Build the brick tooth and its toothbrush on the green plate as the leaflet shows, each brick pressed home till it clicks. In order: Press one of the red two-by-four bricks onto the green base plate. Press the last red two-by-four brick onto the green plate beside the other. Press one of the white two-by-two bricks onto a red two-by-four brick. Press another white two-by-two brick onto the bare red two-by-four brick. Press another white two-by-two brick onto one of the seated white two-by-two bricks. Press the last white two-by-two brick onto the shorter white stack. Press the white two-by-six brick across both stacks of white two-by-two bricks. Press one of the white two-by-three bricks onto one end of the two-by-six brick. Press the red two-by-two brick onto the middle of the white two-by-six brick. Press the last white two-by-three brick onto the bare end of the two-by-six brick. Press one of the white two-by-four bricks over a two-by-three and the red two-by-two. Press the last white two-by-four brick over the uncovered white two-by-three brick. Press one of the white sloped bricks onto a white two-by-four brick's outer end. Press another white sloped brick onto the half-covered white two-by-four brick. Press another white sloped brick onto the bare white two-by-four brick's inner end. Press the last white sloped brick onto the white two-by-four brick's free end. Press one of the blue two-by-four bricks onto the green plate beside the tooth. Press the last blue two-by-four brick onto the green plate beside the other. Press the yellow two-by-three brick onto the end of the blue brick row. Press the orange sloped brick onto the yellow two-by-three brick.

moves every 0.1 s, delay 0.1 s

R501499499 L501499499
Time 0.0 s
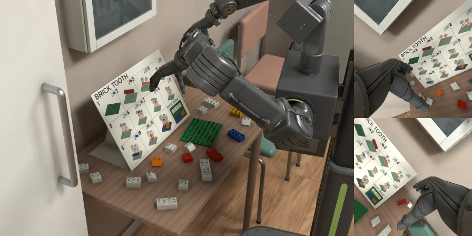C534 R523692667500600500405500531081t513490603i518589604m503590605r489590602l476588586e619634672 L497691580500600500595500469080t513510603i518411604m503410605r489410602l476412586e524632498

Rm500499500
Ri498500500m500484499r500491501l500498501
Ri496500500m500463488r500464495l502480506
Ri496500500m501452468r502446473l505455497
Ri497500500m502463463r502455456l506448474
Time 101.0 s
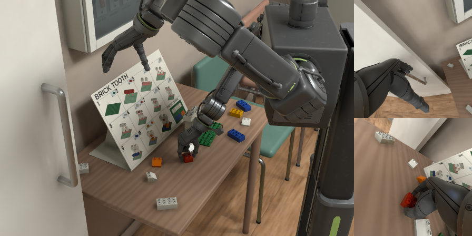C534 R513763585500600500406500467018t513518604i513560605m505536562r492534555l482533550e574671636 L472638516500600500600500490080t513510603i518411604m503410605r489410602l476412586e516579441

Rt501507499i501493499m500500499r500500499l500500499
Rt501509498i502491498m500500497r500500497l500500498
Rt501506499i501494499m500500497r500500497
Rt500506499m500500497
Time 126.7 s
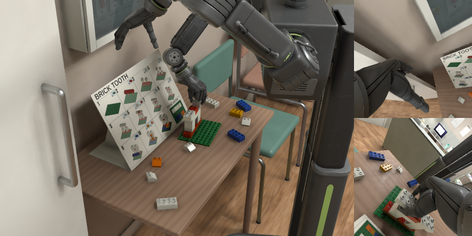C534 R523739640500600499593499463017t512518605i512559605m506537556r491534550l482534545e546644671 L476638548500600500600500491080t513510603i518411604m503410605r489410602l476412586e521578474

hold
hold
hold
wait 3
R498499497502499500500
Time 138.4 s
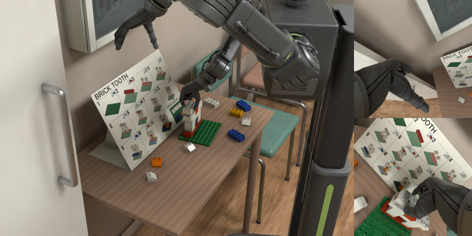C534 R515735625500600500407500538017t513519604i513559605m506537556r492535550l482534545e574659675 L476638548500600500600500491080t513510603i518411604m503410605r489410602l476412586e521578474

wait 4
R501499498
hold
hold
hold
R502500497500500499500
R502501496500500498500
R502501496
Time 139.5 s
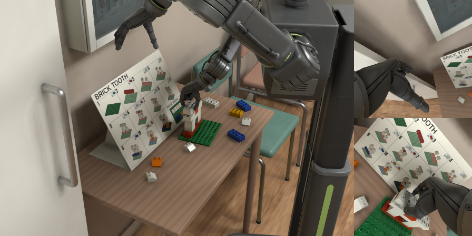C534 R516735624501600500407500538017t513519604i513559605m506537556r492535550l482534545e574659675 L476638548500600500600500491080t513510603i518411604m503410605r489410602l476412586e521578474

hold
R501502499
R501503499
R501503499
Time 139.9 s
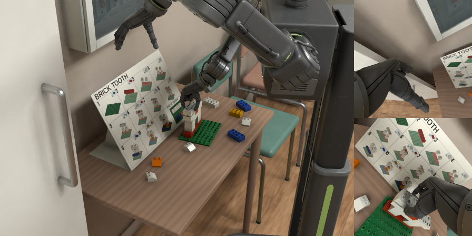C534 R516736624502600500407501538017t513519604i513559605m506537556r492535550l482534545e573660674 L476638548500600500600500491080t513510603i518411604m503410605r489410602l476412586e521578474

R501502499
hold
R501501499
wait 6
R501499499
R501497499
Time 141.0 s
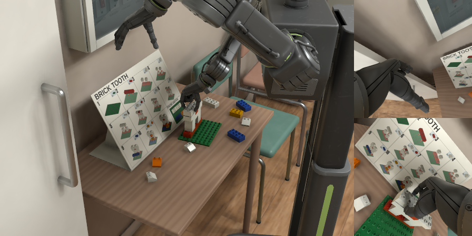C534 R516736624502600500407501538017t513519604i513559605m506537556r492535550l482534545e573660674 L476638548500600500600500491080t513510603i518411604m503410605r489410602l476412586e521578474

R501497500
R501498500500501500500
R501500500
R501502500
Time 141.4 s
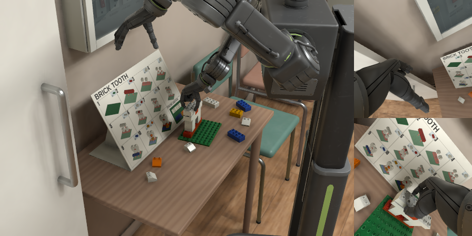C534 R516736624502600500408501538017t513519604i513559605m506537556r492535550l482534545e574660674 L476638548500600500600500491080t513510603i518411604m503410605r489410602l476412586e521578474

R501503499
hold
hold
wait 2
R501501500
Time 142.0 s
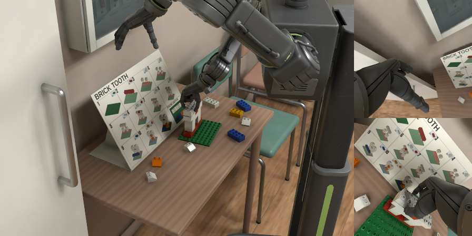C534 R516737624502600500408501538017t513519604i513559605m506537556r492535550l482534545e574661674 L476638548500600500600500491080t513510603i518411604m503410605r489410602l476412586e521578474

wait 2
R501505499t501508498i500492499m500500501r500500501l500500501
R501508499t502521494i502480494
R501512499t504535485i505467485m500501500r499500500l500501500
R501514500t506540480i508462480m500501498r499501498l500501499
R501514500m500500498l500500498
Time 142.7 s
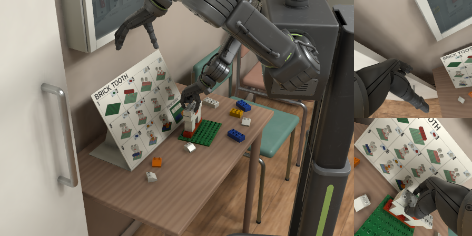C534 R516738624501600500408501538014t512521603i513558604m506537556r491535550l482535545e573662674 L477637548500600500600500491080t513510603i518411604m503410605r489410602l476412586e520578474

Rt505539481m500500498r500501498l500500498
Rm500500498r500501498
hold
hold
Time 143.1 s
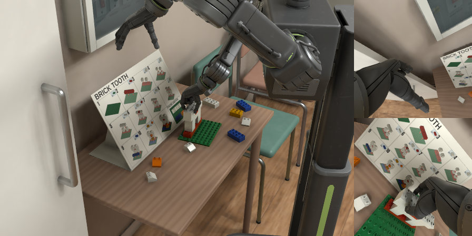C534 R516739624501600500408501538014t512521604i512558604m506537553r491536547l482535543e573662673 L477638548500600500600500491080t513510603i518411604m503410605r489410602l476412586e520579474

R501505501t503521493i504479493
R501501501t500501500i500500501m500500501r500500501
R501500501t500499500i500501500
R501499500t499499500i499502500
R501497500t500499500i500502500
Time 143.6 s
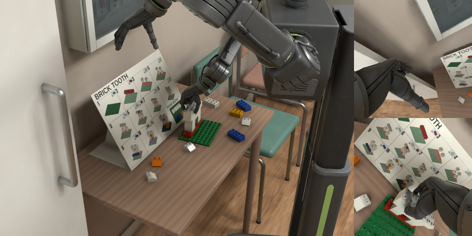C534 R516739624502600500408502538018t512518604i512560605m506537554r491536548l482535543e573662673 L476638548500600500600500491080t513510603i518411604m503410605r489410602l476412586e520579474

R502493500t500499500i500502500
R502487500t500490500i500509500m500499503r500500501l500500502e498491504
R504479503i500510500m500500505r500498504l500499503
R511470516t501492500m500499506r500498504
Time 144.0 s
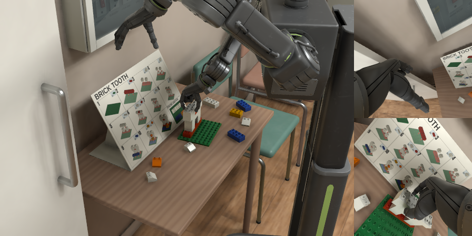C534 R516735625502600500408501538028t512512604i512568605m506537556r491536550l482534545e573659675 L476638548500600500600500491080t513510603i518411604m503410605r489410602l476412586e521579474

R520466532i501503500m499500505r500500503l501498503
R529472547i501499500r500500503l501499503
R533483554m500500502r500500502
R529498545
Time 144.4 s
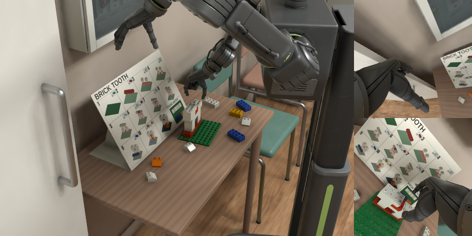C534 R524726637501600500408501538032t513508604i513570605m505537561r491535554l482533548e582641680 L476638548500600500600500491080t513510603i518411604m503410605r489410602l476412586e521579474

R520507532t500500501m500500501r500500501l500500501
R511509517l500500501
Rl500500501
Rr500499501
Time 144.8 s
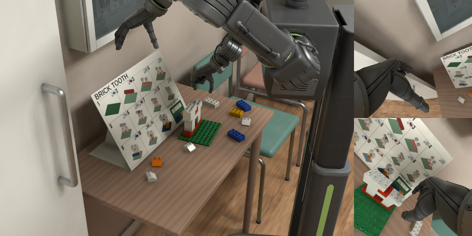C534 R529729646502600500408502538032t512508605i513570605m505537562r491535555l482533549e586635681 L476638548500600500600500491080t513510603i518411604m503410605r489410602l476412586e521579474

hold
hold
hold
R500500499501499499500
R499502501502498498500
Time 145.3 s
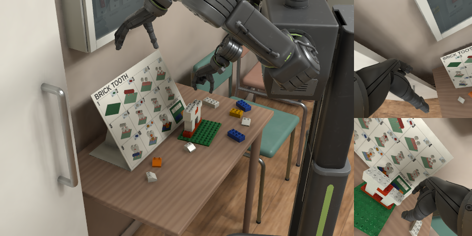C534 R529729646502600500408502538032t513508605i513570605m505537562r492534556l482533550e586635681 L476638548500600500600500491080t513510603i518411604m503410605r489410602l476412586e521579474

R498504503504496496500
R498507506506493493500
R497510508509491490500
R496513511510488488500
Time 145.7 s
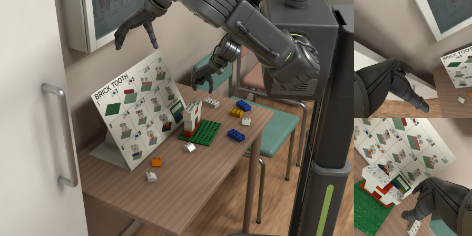C534 R528730647507600505406505534032t513508605i513570605m505537562r492534556l482533550e585637681 L476638548500600500600500491080t513510603i518411604m503410605r489410602l476412586e521579474

R495515512511486485500e495518498
R495516513510484483500e495520497
R497518514509482480500e498524496
R498518514506480479500e499525495
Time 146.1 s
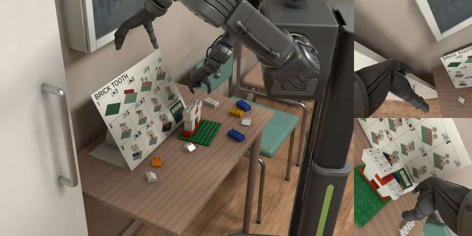C534 R527736652522596519404518520032t513508605i513570605m505537562r492534556l482533550e583643680 L476638548500600500600500491080t513510603i518411604m503410605r489410602l476412586e521578474

R500517513503478477500e501527494
R502516511499476477500e503527493
R504515510494475478500e507529491
R507514509489475480500e511529490
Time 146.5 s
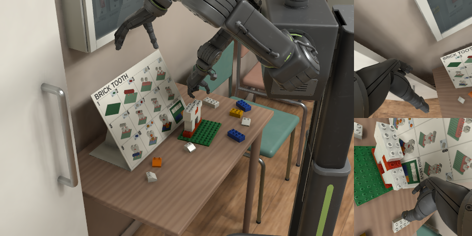C534 R527741657539587529409542497032t513508605i513570605m505537562r492534556l482533550e584651678 L476638548500600500600500491080t513510603i518411604m503410605r489410602l476412586e521578474

R509513509485475484500e515528489
R511511510481475488500e518526489
R512509511478475494500e521525488
R513507513477477499500e524523487
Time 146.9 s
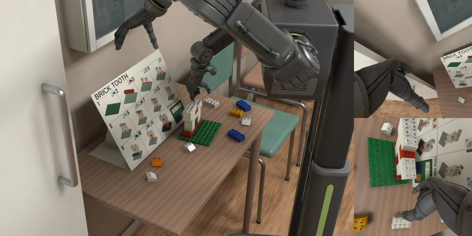C534 R530746660548584526423554465032t513508605i513570605m505537562r492534556l482533550e589660675 L476638548500600500600500491080t513510603i518411604m503410605r489410602l476412586e521579474

R514504515477479505500e526519487
R515501518478482510500e527516487
R515499521480484515500e527513487
R515497524484487518500e526511487
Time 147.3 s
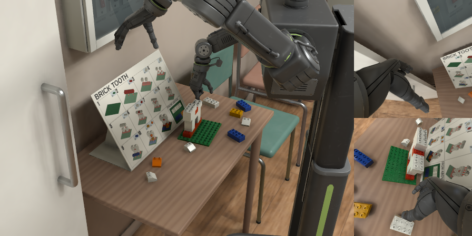C534 R534747665538591513432537437032t513508605i513570605m505537562r492534556l482533550e598665671 L476638548500600500600500491080t513510603i518411604m503410605r489410602l476412586e521579474

R515496525487490520500e525508488
R515494526491492520500e522505490
R515494525494494519500e520503491
R513493522497496517500e517501492
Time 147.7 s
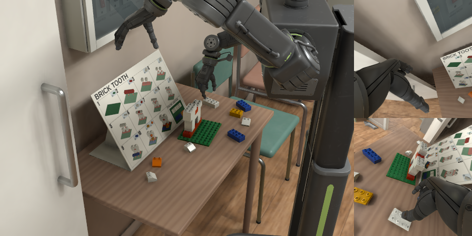C534 R538746674514599501435510425032t513508605i513570605m505537562r492534556l482533550e606667667 L476638548500600500600500491080t513510603i518411604m503410605r489410602l476412586e521579474

R511494518499498514500e514501494
R508495513500499510500e510500496
R505497508
R503498503
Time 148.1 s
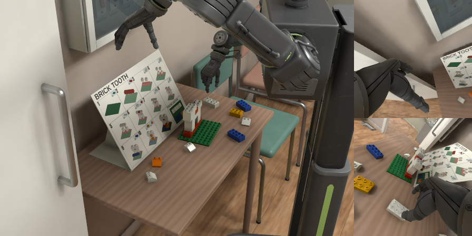C534 R541745679502600500436501423032t513508605i513570605m505537562r492534556l482533550e610668665 L476638548500600500600500491080t513510603i518411604m503410605r489410602l476412586e521579474

hold
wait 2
R501498499
R501499499
R501515499
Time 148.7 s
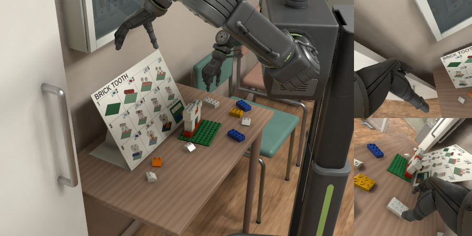C534 R541745679501600500436500423032t513508605i513570605m505537562r492534556l482533550e610667665 L476638548500600500600500491080t513510603i518411604m503410605r489410602l476412586e521579474

R501532499501499501500
R500538499
R500531499
R500519499
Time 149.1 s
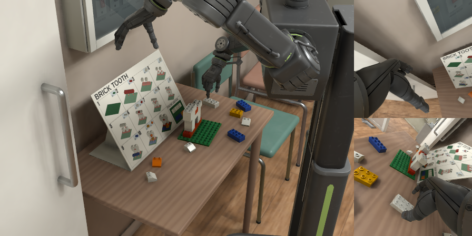C534 R541755679500600500436500423032t513508605i513570605m505537562r492534556l482533550e606674663 L476638548500600500600500491080t513510603i518411604m503410605r489410602l476412586e521579474

hold
hold
hold
hold
hold
